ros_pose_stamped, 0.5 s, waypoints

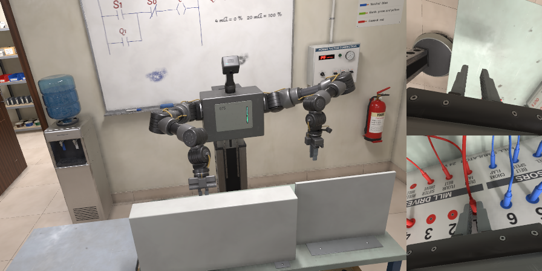R 732 -236 231, 51 -1 -86, 2 100 0, 10. L 400 360 211, 0 0 -100, 100 0 0, 24. Base. Camera 1723 -262 960, -92 4 -39, 9 99 -9
right_pose: {position: {x: 0.7321, y: -0.2361, z: 0.2312}, orientation: {x: 0.008, y: 0.964, z: -0.002, w: 0.264}}
right_gripper: {position: 0.0104}
left_pose: {position: {x: 0.3998, y: 0.3603, z: 0.2112}, orientation: {x: -0.707, y: -0.707, z: 0.001, w: 0.001}}
left_gripper: {position: 0.0245}
base: {forward: 0.0000, left: 0.0000, turn_left: 0.000}

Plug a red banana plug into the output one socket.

right_pose: {position: {x: 0.7310, y: -0.2360, z: 0.2301}, orientation: {x: 0.007, y: 0.965, z: -0.005, w: 0.261}}
right_gripper: {position: 0.0244}
left_pose: {position: {x: 0.3999, y: 0.3602, z: 0.2113}, orientation: {x: -0.707, y: -0.707, z: 0.001, w: 0.001}}
base: {forward: -0.0002, left: 0.0000, turn_left: 0.000}
